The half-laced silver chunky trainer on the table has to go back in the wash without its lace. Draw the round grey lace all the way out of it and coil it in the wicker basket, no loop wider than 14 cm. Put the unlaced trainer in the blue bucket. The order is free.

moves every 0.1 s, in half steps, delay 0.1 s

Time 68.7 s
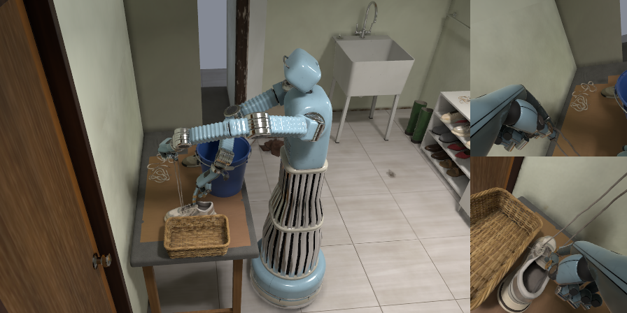C538 R471836604537593503407537496000t534619586i532667627m506563569r491558563l479558557e503768679 L436772597524597506573486433000t516415624i518407628m506430580r490435557l478438551e522705562

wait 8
R500512500 L500494500
R498526500e503506495 L500490500
R498532502 L500488502
R498530500 L502488502
R498530500 L502488500
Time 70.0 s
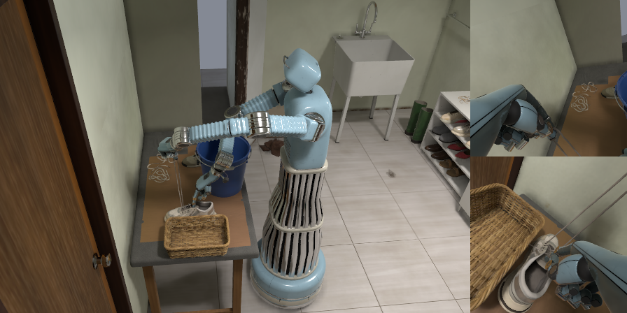C538 R471841604537593504407538496000t534619586i532667627m506563569r491558563l479558557e504770678 L436770597524597506573486433000t516415624i518407628m506430580r490435557l478438551e523704562

R500530500 L502490500
R500528502 L500490500
R498526502i500501499 L500488500
R500520502 L500486502
R502514500 L500484502
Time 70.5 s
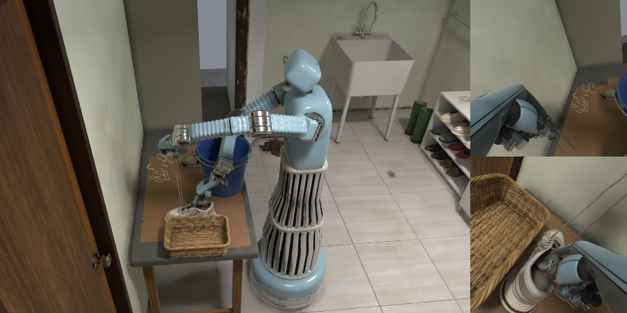C538 R470849604537593503407537496000t534619586i532667627m506563569r491558563l479558557e506774677 L436767597524597506573486433000t516415624i518407628m506430580r490435557l478438551e523703562

R502518502i500500499 L500482500
R500520502 L498482498
R501520504 L498482498
Ri502500500 L496482499
Ri502499501 L496480499
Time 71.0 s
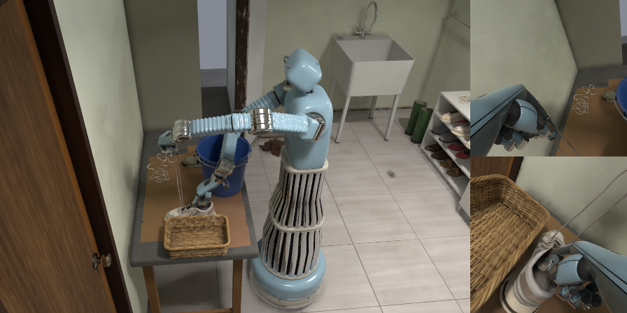C538 R470849604533594502406534496000t534619586i530666627m506563569r491558563l479558557e507775677 L437761597524597506573486433000t516415624i518407628m506430580r490435557l478438551e524701563

L498482500
Ri502499501 L498490498
Ri503500500
Ri503501500 L496500499
hold
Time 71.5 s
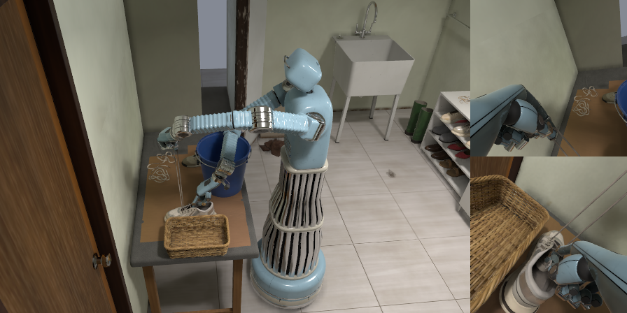C538 R470849604533594502406533496000t534619586i531665628m506563569r491558563l479558557e507775677 L437758597524597506573486433000t516415624i518407628m506430580r490435557l478438551e524700563

hold
Ri503502499
Ri503503499 L493502497
hold
Ri503503499
Ri503503498
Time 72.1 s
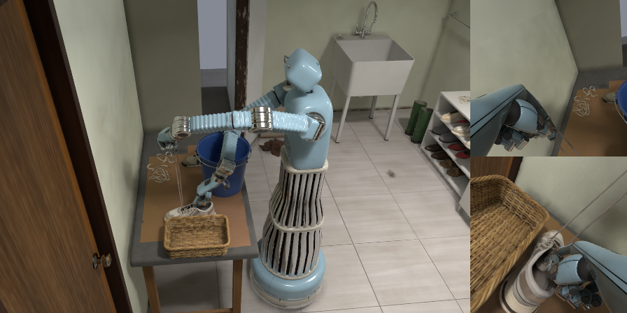C538 R470849604533594502406533496000t534619586i531666628m506563569r491558563l479558557e507775677 L436758597524597506573486433000t516415624i518407628m506430580r490435557l478438551e524701564

hold
Ri503504497
R500516502 L495500497
R500514502 L495494497
R500512502i503503498 L496490499
L496488501
L496492499
L498496498
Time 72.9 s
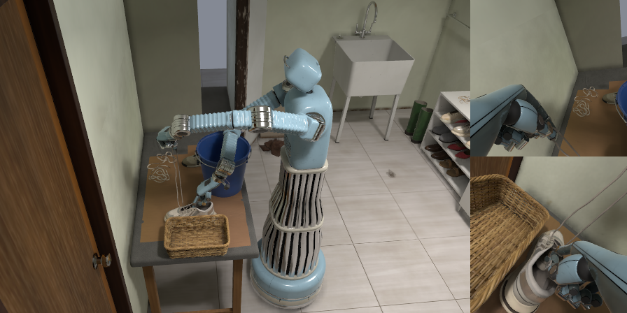C538 R470849604534594502406534496000t534619586i532667627m506563569r491558563l479558557e507775677 L436756597524597506573486433000t516415624i518407628m506430580r490435557l478438551e524700564

L498498498
hold
hold
hold
hold
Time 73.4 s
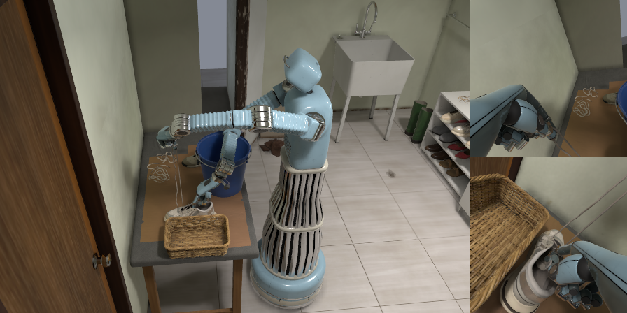C538 R470849604534594502406534496000t534619586i532667627m506563569r491558563l479558557e507775677 L436756597524597506573486433000t516415624i518407628m506430580r490435557l478438551e524700564

hold
hold
hold
Ri502502499
hold
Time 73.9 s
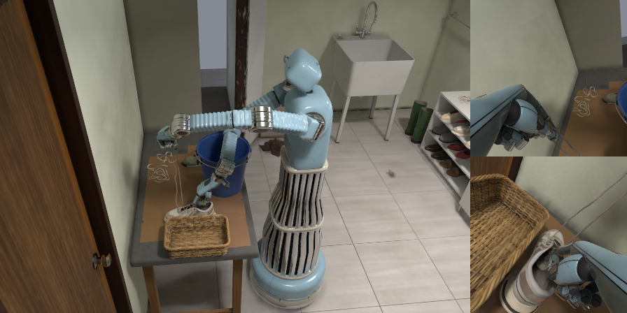C538 R470849604534594502406534496000t534619586i532667627m506563569r491558563l479558557e507775677 L436756597524597506573486433000t516415624i518407628m506430580r490435557l478438551e524700564

hold
R500498502 L498506498
R500484500 L498512498
R498468498i500501499
R500460500e486474503 L502502502
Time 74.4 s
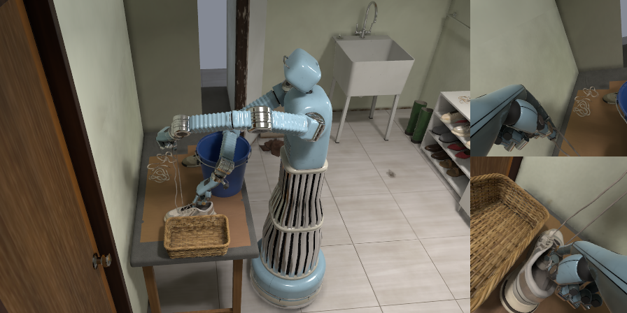C538 R470847604536593503407536496000t534619586i534669626m506563569r491558563l479558557e506773678 L436758597524597506573486433000t516415624i518407628m506430580r490435557l478438551e524700564

R498456500i499499500
R492458500i498498501
R479472498
R475486497
R477500498
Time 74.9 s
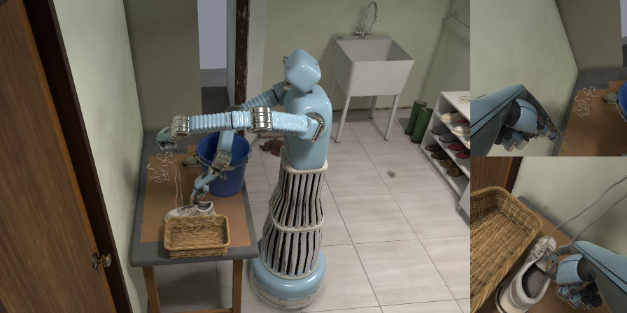C538 R466837604537593503407537496000t534619586i532667627m506563569r491558563l479558557e503767677 L436758597524597506573486433000t516415624i518407628m506430580r490435557l478438551e524700564

R486510501
R494518501
R498520500
R500522500
R502522500
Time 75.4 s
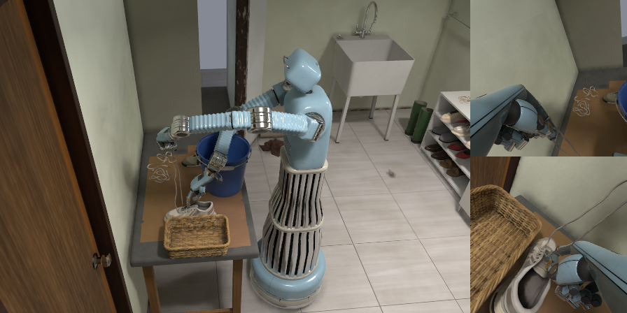C538 R464841604537593503407538496000t534619586i532667627m506563569r491558563l479558557e504769676 L436758597524597506573486433000t516415624i518407628m506430580r490435557l478438551e524700564

R502522502
R500520502
R500512500
hold
hold
